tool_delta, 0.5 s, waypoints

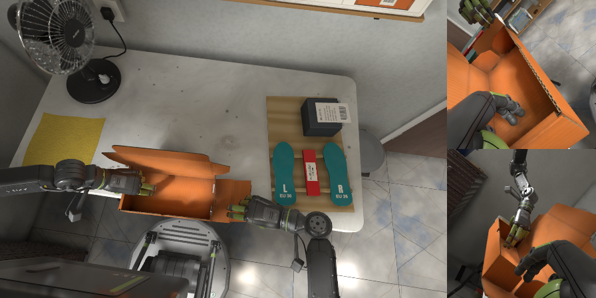R 55 742 66, -52 84 15, -81 -54 23, 48, tips 15 15 124, 24 78 125, 6 77 125, -10 41 66, -22 39 60. L -275 793 154, 4 99 13, -99 3 10, 75, tips 16 -3 124, 24 -95 125, 7 -91 125, -10 -40 66, -21 -39 59. Base. Camera 809, 1 94 35, 100 -1 0

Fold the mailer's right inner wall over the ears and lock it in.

R507587488524500500498t499502500i500500501m500500500r500500500l500500500 L505505509496501502485t500500500i502512501m500500500r500500499l499500499 B500500500
